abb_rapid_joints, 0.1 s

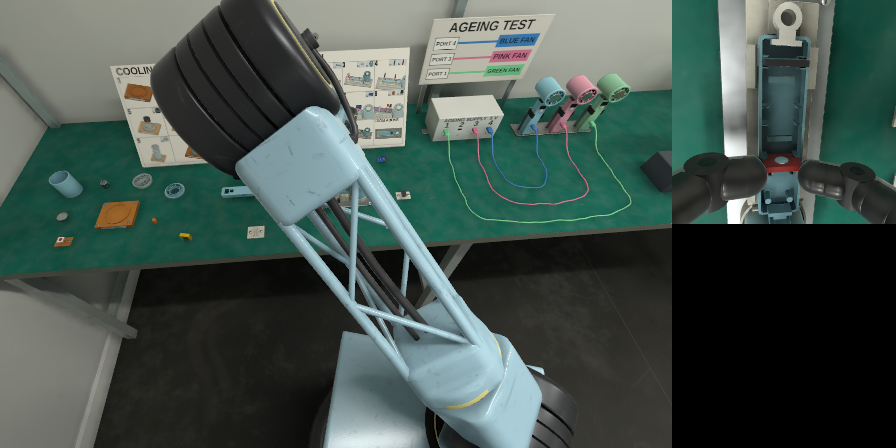R joints -66 45 -46 111 53 36 -26, 624 339 49, 15 6 -99, 95 25 16, 19, tips 0 -23 157, 30 111 168, 0 19 160, -30 110 168. Torso joints 457. Camera 9 216 796, 54 10 -83, 18 -98 0
MoveAbsJ [-66.5,44.7,-45.7,111.1,52.8,36.4,-26.3], vmax, fine, tool0;
g_MoveTo 19.4;
Set_thumb [0.0,-23.4,157.3];
Set_index [30.3,110.6,168.0];
Set_middle [0.0,19.4,160.1];
Set_ring [-30.3,110.0,167.6];
Set_torso [457.1];

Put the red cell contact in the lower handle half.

MoveAbsJ [-66.5,44.6,-45.7,111.2,52.9,36.3,-26.3], vmax, fine, tool0;
g_MoveTo 16.6;
Set_thumb [0.0,-21.8,156.7];
Set_index [30.3,110.5,168.1];
Set_middle [0.0,17.9,159.6];
